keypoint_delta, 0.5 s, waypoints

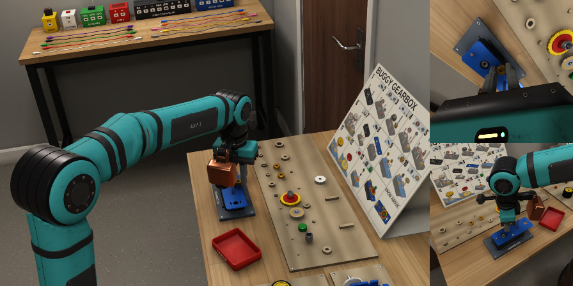R -24 865 1192, 0 100 0, 94 0 -35, 20. Camera 928, -5 53 85, 99 10 0

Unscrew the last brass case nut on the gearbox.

R500500500517501484482501516
